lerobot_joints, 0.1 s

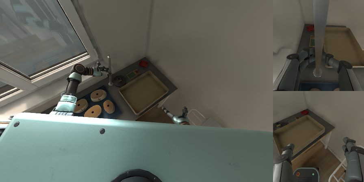R joints -58 5 137 0 -28 95, 302 -240 273, 77 3 -63, 3 -100 -1, 126, tips 0 -75 146, 12 74 147, -12 74 147. L joints 10 26 84 69 -67 28, 576 265 273, 47 -61 -64, -79 -62 0, 10, tips 0 14 144, 12 -13 146, -12 -13 146. Torso joints 916. Base. Head 4 64. Camera 114 6 896, 44 3 -90, 7 -100 0
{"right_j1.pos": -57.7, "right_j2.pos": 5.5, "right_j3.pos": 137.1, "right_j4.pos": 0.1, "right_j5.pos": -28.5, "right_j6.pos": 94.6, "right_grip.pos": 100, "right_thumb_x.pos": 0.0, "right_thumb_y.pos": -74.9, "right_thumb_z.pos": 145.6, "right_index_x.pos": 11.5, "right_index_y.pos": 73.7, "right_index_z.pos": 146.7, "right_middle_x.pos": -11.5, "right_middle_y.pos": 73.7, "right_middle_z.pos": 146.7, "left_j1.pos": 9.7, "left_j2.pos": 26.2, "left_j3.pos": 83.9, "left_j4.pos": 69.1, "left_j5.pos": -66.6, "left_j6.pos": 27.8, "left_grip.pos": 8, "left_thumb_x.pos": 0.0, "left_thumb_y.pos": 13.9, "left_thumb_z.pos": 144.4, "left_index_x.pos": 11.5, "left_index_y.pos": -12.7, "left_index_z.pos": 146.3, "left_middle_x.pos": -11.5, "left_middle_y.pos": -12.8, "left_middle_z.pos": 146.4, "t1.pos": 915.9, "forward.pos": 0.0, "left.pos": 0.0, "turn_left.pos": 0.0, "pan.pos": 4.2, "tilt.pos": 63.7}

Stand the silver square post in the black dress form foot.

{"right_j1.pos": -57.8, "right_j2.pos": 5.6, "right_j3.pos": 137.0, "right_j4.pos": 0.0, "right_j5.pos": -28.4, "right_j6.pos": 94.7, "right_grip.pos": 100, "right_thumb_x.pos": 0.0, "right_thumb_y.pos": -74.9, "right_thumb_z.pos": 145.6, "right_index_x.pos": 11.5, "right_index_y.pos": 73.6, "right_index_z.pos": 146.8, "right_middle_x.pos": -11.5, "right_middle_y.pos": 73.6, "right_middle_z.pos": 146.8, "left_j1.pos": 17.7, "left_j2.pos": 20.9, "left_j3.pos": 73.1, "left_j4.pos": 71.5, "left_j5.pos": -63.8, "left_j6.pos": 20.4, "left_grip.pos": 0, "left_thumb_x.pos": 0.0, "left_thumb_y.pos": -13.5, "left_thumb_z.pos": 128.5, "left_index_x.pos": 11.5, "left_index_y.pos": 10.1, "left_index_z.pos": 135.6, "left_middle_x.pos": -11.5, "left_middle_y.pos": 10.1, "left_middle_z.pos": 135.6, "t1.pos": 916.0, "forward.pos": 0.0, "left.pos": 0.0, "turn_left.pos": 0.0, "pan.pos": 4.2, "tilt.pos": 63.7}
